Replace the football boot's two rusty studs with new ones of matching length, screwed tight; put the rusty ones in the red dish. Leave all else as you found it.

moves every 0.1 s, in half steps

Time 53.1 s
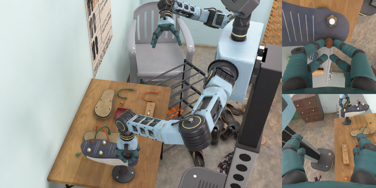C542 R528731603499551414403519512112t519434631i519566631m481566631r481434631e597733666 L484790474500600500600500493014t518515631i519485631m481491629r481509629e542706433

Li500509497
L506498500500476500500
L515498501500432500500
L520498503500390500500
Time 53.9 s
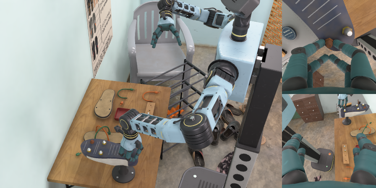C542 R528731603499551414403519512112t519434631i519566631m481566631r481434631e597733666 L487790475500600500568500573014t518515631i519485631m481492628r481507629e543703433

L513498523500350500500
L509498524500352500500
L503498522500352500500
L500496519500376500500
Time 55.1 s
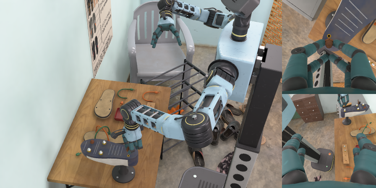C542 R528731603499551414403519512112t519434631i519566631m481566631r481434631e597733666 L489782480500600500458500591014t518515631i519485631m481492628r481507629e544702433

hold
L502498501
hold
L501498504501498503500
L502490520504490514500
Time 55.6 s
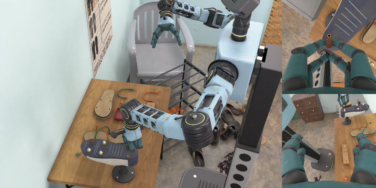C542 R528731603499551414403519512112t519434631i519566631m481566631r481434631e597733666 L488781480500600500458500591014t518515631i519485631m481492628r481507629e544702433

L503482543508476526500
L501474578514460534500
L500472608521446539500
L498484628530436537500
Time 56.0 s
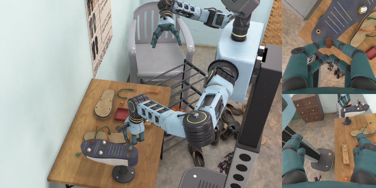C542 R528731603499551414403519512112t519434631i519566631m481566631r481434631e597733666 L488779488487599503446490583014t518515631i519485631m481492628r481507629e544701433

L494498637537434533500
L494518639544432525500
L493532637547434518500e453618541
L492546632546434507500
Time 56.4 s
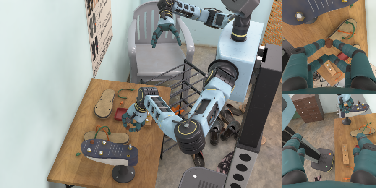C542 R528731603499551414403519512112t519434631i519566631m481566631r481434631e597733666 L486780512465593515422463550014t518515631i519485631m481492628r481507629e538716436

L491550630546436496500
L490556625544436487500
L489558623543438478500
L489558621542438474500
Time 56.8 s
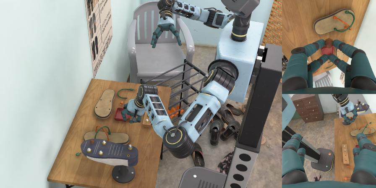C542 R528731603499551414403519513112t519434631i519566631m481566631r481434631e597733666 L483788533462590524409459509014t518515631i519485631m481492628r481507629e531736448

L487556620541438472500
L487556620540440469500
L488554618538440468500
L491550611537444472500
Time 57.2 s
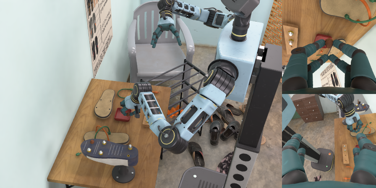C542 R528731603499551414403519513112t519434631i519566631m481566631r481434631e597733666 L481797552468589532407477470014t518515631i519485631m481492628r481507629e529751465

L491546602534448475500
L494540589530454480500
L497534573526460485500
L501522549518474491500
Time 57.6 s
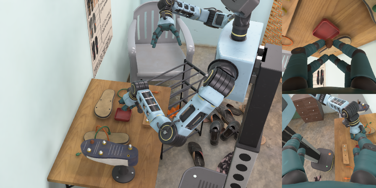C542 R528731603499551414403519512112t519434631i519566631m481566631r481434631e597733666 L479804568469587539417496444014t518515631i519485631m481492628r481507629e531759478

L502512526510486495500
hold
hold
hold
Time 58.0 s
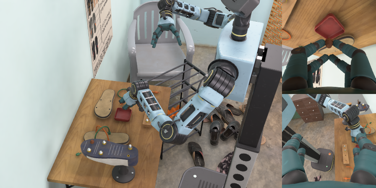C542 R528731603499551414403519512112t519434631i519566631m481566631r481434631e597733666 L479805572468586541421500439014t518515631i519485631m481492628r481507629e532761481

L501500496
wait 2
L499500496
hold
L499500496
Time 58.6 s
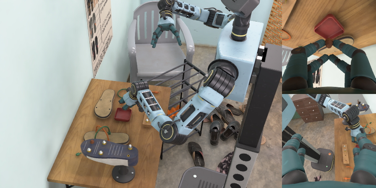C542 R528731603499551414403519512112t519434631i519566631m481566631r481434631e597733666 L479805571469586541421500439014t518515631i519485631m481492628r481507629e532761481

hold
hold
hold
L489522515
L475546532
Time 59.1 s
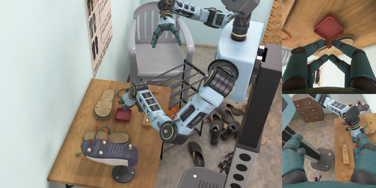C542 R528731603499551414403519512112t519434631i519566631m481566631r481434631e597733666 L477807572469586541421500439014t518515631i519485631m481492628r481507629e532761482

L463566547
L461576553
L465576547499498502500
L473570537
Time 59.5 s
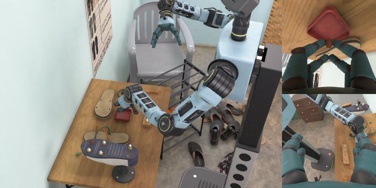C542 R528731603499551414403519512112t519434631i519566631m481566631r481434631e597733666 L471819580469586540421500439014t518515631i519485631m481492628r481507629e530761493

L484558524
L491546514
L496528507
hold
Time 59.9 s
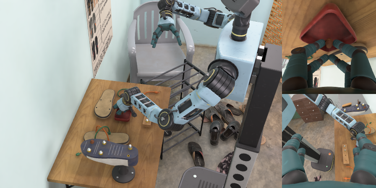C542 R528731603499551414403519512112t519434631i519566631m481566631r481434631e597733666 L469826583468586540421500438014t518515631i519485631m481492628r481507629e530761500

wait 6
L503498499
hold
hold
Lt500498500i500505499
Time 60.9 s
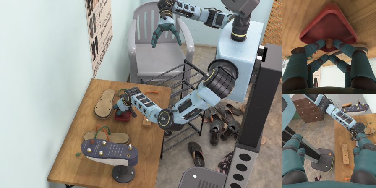C542 R528731603499551414403519512112t519434631i519566631m481566631r481434631e597733666 L469827583468586540421499438014t518515631i519485631m481492628r481507629e531761501

Lt500501500i500501500m500501500r500501500
Lt500502500i500498500m500498500r500502500
Lt500504499i500496499m500495500r500505500
hold
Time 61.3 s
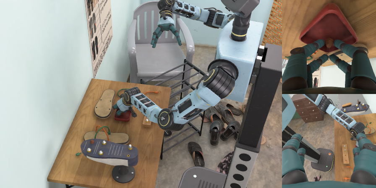C542 R528731603499551414403519512112t519434631i519566631m481566631r481434631e597733666 L469827583468586540421499438020t518518631i519482631m481490628r481510629e531761501

Lt500502500i500497500m500495501r500505501
Lm500494501r500506501
Lm500494502r500506502
L503490497m500494502r500506502
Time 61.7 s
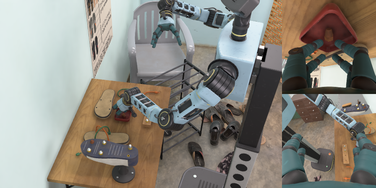C542 R528731603499551414403519512112t519434631i519566631m481566631r481434631e597733666 L469827583468586540421499438023t518519631i519480631m481484630r481516630e531761501

L506476494
L515468492495510503500r500503501
L532468494485530508500
L551472498473554512500
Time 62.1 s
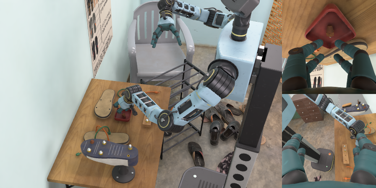C542 R528731603499551414403519512112t519434631i519566631m481566631r481434631e597733666 L471823583469586539418497442023t518519631i519480631m481481631r481519631e530761498

L570474498463574517500m500499500e474478483
L585474499458590520500e470476482
L593476493455600521500
L600480491456606517500
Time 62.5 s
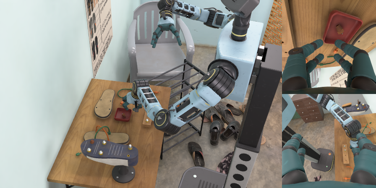C542 R528731603499551414403519512112t519434631i519566631m481566631r481434631e597733666 L483819583475591533403479486023t518519631i519480631m481480631r481519631e526758494

L599484487456608513500
L595492485458604507500
L590498483458600501500
L581504485460590495500
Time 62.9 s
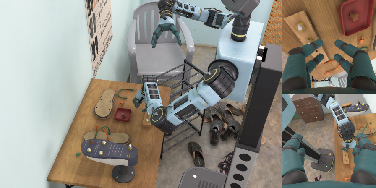C542 R528731603499551414403519512112t519434631i519566631m481566631r481434631e597733666 L499817580485596522414477545023t518519631i519480631m481480631r481519631e523755494

L568506487461578491500
L554506489466564489500
L543506491469552485500
L530504491477538488500
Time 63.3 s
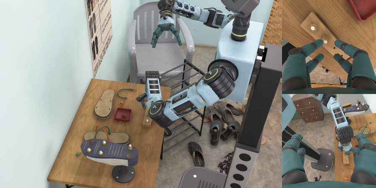C542 R528731603499551414403519512112t519434631i519566631m481566631r481434631e597733666 L509818578497600504440495580023t518519631i519480631m481480631r481519631e520752500

L518500496
hold
hold
hold
hold
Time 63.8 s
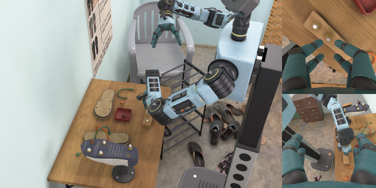C542 R528731603499551414403519512112t519434631i519566631m481566631r481434631e597733666 L511819578500600500445500584023t518519631i519480631m481480631r481519631e520751503

hold
L504514495500518500500
L507528492500534500500
L508538490500538500500
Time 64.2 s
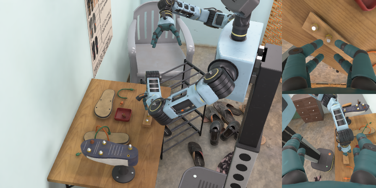C542 R528731603499551414403519512112t519434631i519566631m481566631r481434631e597733666 L511821578500600500455500589023t518519631i519480631m481480631r481519631e520751503

L505538491500530500500
L504534493500518500500
L504526495
L503516499
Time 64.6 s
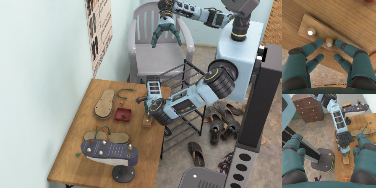C542 R528731603499551414403519512112t519434631i519566631m481566631r481434631e597733666 L512827577500600499464500593023t518519631i519480631m481480631r481519631e521752503

L501508498502502501500
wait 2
Lr500501500
hold
Lt500496500i500505500m500505500r500495500
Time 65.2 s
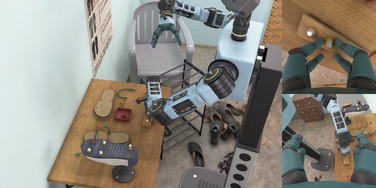C542 R528731603499551414403519512112t519434631i519566631m481566631r481434631e597733666 L512827577500600500465500594023t518519631i519480631m481480631r481519631e521752503

hold
Lt500496500
Li500504499m500503499r500497499
Lt500498500i500504499m500503499r500497499
Li500505499
Li500504499
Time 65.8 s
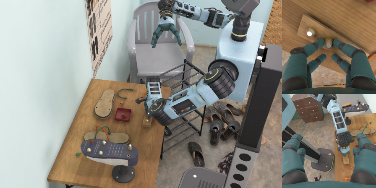C542 R528731603499551414403519512112t519434631i519566631m481566631r481434631e597733666 L511827577499600500465500594016t518515631i519484631m481487630r481513630e521752503

Lt500498499
L503498497m500501500r500499500
L503494497
L503488499
L501482498
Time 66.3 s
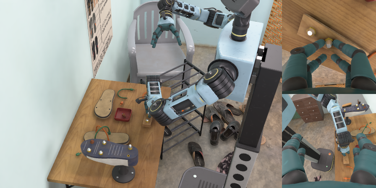C542 R528731603499551414403519512112t519434631i519566631m481566631r481434631e597733666 L512826577500600500465500594015t518515631i519484631m481488630r481512630e521752503

L496484499
L490488499
L485496499
L489504501
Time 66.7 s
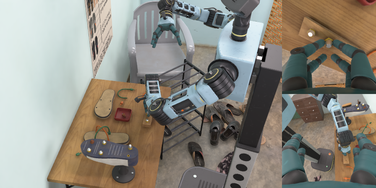C542 R528731603499551414403519512112t519434631i519566631m481566631r481434631e597733666 L510825577500600500465500594015t518515631i519484631m481488630r481512630e520751503

L494508500
L499510497
L501508498500500500500
hold
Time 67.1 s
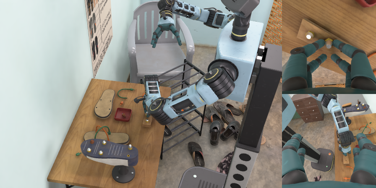C542 R528731603499551414403519512112t519434631i519566631m481566631r481434631e597733666 L509826577500600500465500594015t518515631i519484631m481488630r481512630e520752504

hold
hold
hold
L503490497
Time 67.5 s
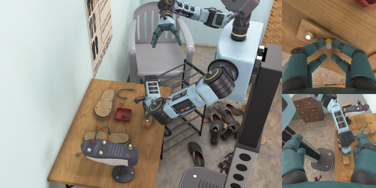C542 R528731603499551414403519512112t519434631i519566631m481566631r481434631e597733666 L509826577500600500465500594014t518514630i519485631m481488630r481512630e521752504

L503480497
L501466496
L500458494502500501500
L496452473513498506500
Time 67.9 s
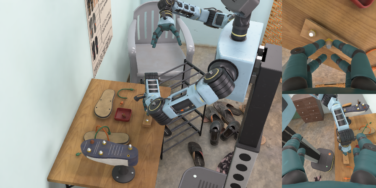C542 R528731603499551414403519512112t519434631i519566631m481566631r481434631e597733666 L509822577500600500465499594015t518515631i519484631m481488630r481512630e519751502

L492450449525498515500
L487442418533498521500
L485434398535498527500
L483426387533498528500
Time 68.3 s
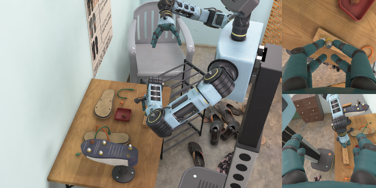C542 R528731603499551414403519512112t519434631i519566631m481566631r481434631e597733666 L507813567489598515465482592015t518515631i519484631m481488630r481512630e518748483

L484424383527498528500
L482424384519496525500
L482424384513496525500
L480424384504496520500
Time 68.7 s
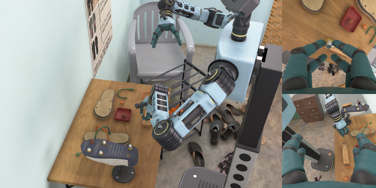C542 R528731603499551414403519512112t519434631i519566631m481566631r481434631e597733666 L504801549474593528467465588015t518515631i519484631m481488630r481512630e523738458

L478426383497496516500
L476428382484496503500
L474430382475494492500
L473434379472494484500
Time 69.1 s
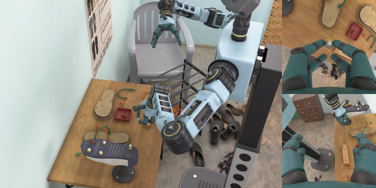C542 R528731603499551414403519512112t519434631i519566631m481566631r481434631e597733666 L499788528470593520466470589015t518515631i519484631m481488630r481512630e530724444

L471438377474494483500
L472444375477496482500
L471452370479496480500
L472464368483496482500
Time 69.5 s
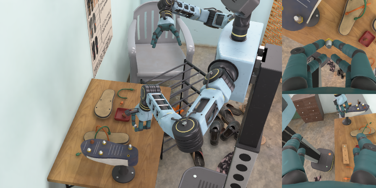C542 R528731603499551414403519512112t519434631i519566631m481566631r481434631e597733666 L494780507479598508461485591015t518515631i519484631m481488630r481512630e537712436

L471476370487496483500
L473488379489496482500
L475500391492498480500
L478508406493498477500
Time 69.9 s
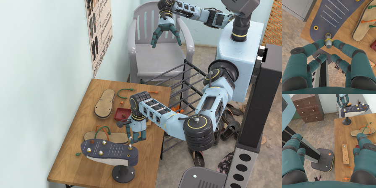C542 R528731603499551414403519513112t519434631i519566631m481566631r481434631e597733666 L490778488490599502459494591015t518515631i519484631m481488630r481512630e545705432

L483512425496498475500
L489510450
L496504475497500489500
hold
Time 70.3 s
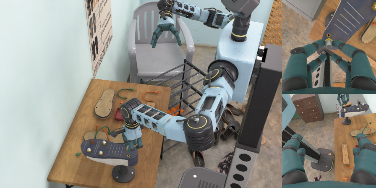C542 R528731603499551414403519513112t519434631i519566631m481566631r481434631e597733666 L488780480500600501458499591015t518515631i519484631m481488630r481512630e545704432

hold
hold
hold
L503520499
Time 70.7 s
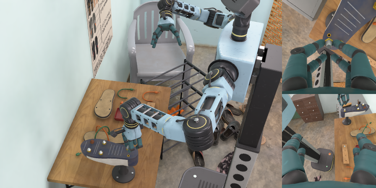C542 R528731603499551414403519512112t519434631i519566631m481566631r481434631e597733666 L488780480500600500458500591015t518515631i519484631m481488630r481512630e545705432

L501538498
L500550500
L502548501
L502540501
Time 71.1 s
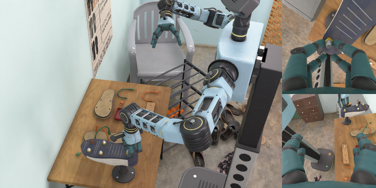C542 R528731603499551414403519513112t519434631i519566631m481566631r481434631e597733666 L488787480501600500458500591015t518515631i519484631m481488630r481512630e543707433

L504530499
L504518501
hold
hold
hold
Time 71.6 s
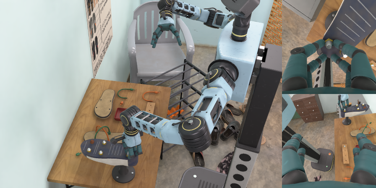C542 R528731603499551414403519512112t519434631i519566631m481566631r481434631e597733666 L488790480500600500458500591015t518515631i519484631m481488630r481512630e542708433

hold
L504500493500546500500t500495499i500507498m500504499r500496499
L505500485500592500500i500508497m500505498r500495498
L505498478500630500500i500509497
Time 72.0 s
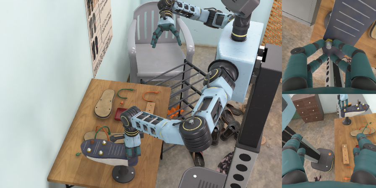C542 R528731603499551414403519512112t519434631i519566631m481566631r481434631e597733666 L488790479500600500476500597014t518515631i519485631m481490629r481510630e543707433

L502498475500644500500
L497498476500648500500
L493496477500650500500
L488496479500650500500t500495498i500507498
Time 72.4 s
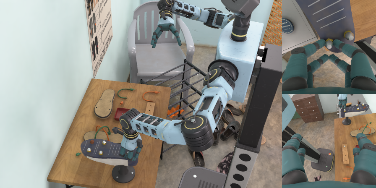C542 R528731603499551414403519512112t519434631i519566631m481566631r481434631e597733666 L487790475500600500562500578014t518515631i519485631m481492628r481508628e544706432

L485498482500650500500
L481498487500650500500i500506498m500499500r500501500
L480498491500650500500
L478498497499652502500i500507497m500501500r500499500
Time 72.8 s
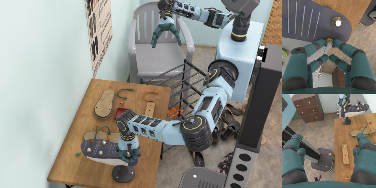C542 R528731603499551414403519513112t519434631i519566631m481566631r481434631e597733666 L484790474500600500600500506014t519515631i519485631m481492628r481508628e543707433

L478498501499644502500t500494498m500501500
L485498501499604502500
L493498502500558500500
L497498501500524500500
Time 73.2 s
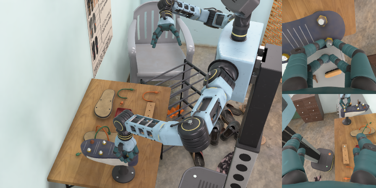C542 R528731603499551414403519512112t519434631i519566631m481566631r481434631e597733666 L482790474500600500588500453014t519515631i519485631m481492628r481507629e542708434

hold
hold
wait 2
Lt500502499i500498499m500496501r500503501
Lr500504501
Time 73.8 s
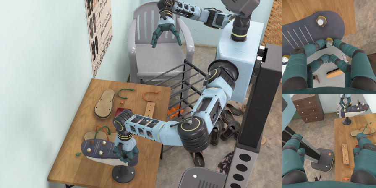C542 R528731603499551414403519512112t519434631i519566631m481566631r481434631e597733666 L482790474500600500587500451016t519516630i519484630m481491629r481508629e541709434

Lt500502499
Lt500503500i500497500m500496501r500504501
Lt500504500m500496501r500504501
Lt500503501m500496501r500504501
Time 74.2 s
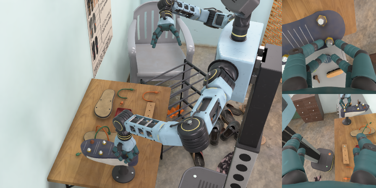C542 R528731603499551414403519512112t519434631i519566631m481566631r481434631e597733666 L481790474500600500587500451022t519520630i519481630m481487630r481513630e541708434

Lt500501501i500499501m500496501r500504501
Lm500496501r500504501
Lm500496501r500504501
Lt500499500m500496501r500504501
Lm500496501r500504501
Lm500496501r500504501
